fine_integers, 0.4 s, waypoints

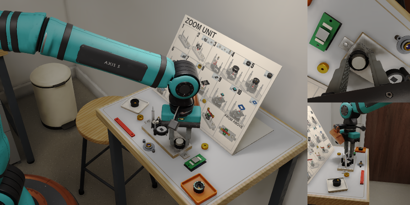R 508 -394 38, 0 0 -100, -66 75 0, 35. Camera -96 -921 814, 54 57 -62, 72 -69 -1
50828,-39409,3754,11089,-29374,-7,3515

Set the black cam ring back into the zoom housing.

50784,-39375,7139,11093,-29383,12,0
